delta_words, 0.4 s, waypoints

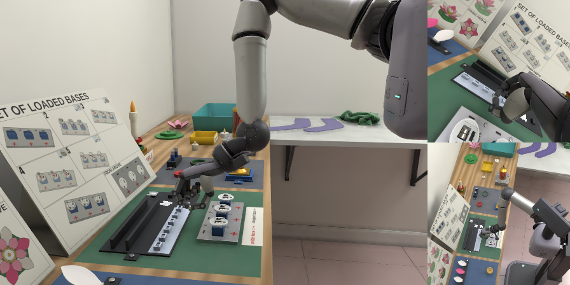R -55 306 644, -21 95 -24, -96 -15 24, 0, tips 14 29 90, 17 43 91, 6 37 54, -8 36 48. Base. Camera 353, 0 25 97, 100 1 0

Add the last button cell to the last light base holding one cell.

R right 60 up 3 away 80 tipaway 1 tipleft 5 open 1t501502499i501496497m500500500r500499501 B500500500
